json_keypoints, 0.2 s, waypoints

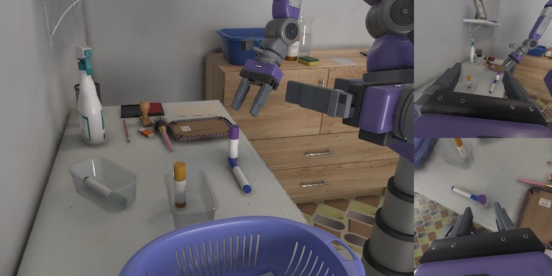R 415 -166 134, 51 35 -79, 56 -83 0, 50. L 440 233 306, 40 -91 -7, -91 -39 -12, 94. Camera 701 691 463, -19 -89 -42, -98 21 1
{"right": {"points": [354.0, -207.5, 228.6, 395.6, -137.0, 134.3, 434.7, -194.5, 134.1]}, "left": {"points": [391.1, 342.2, 314.3, 387.6, 210.3, 299.2, 491.5, 255.2, 312.6]}}

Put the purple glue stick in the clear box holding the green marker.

{"right": {"points": [353.4, -207.0, 228.5, 395.3, -136.6, 134.1, 434.2, -194.2, 134.0]}, "left": {"points": [391.2, 342.3, 314.2, 387.7, 210.3, 299.1, 491.6, 255.3, 312.5]}}
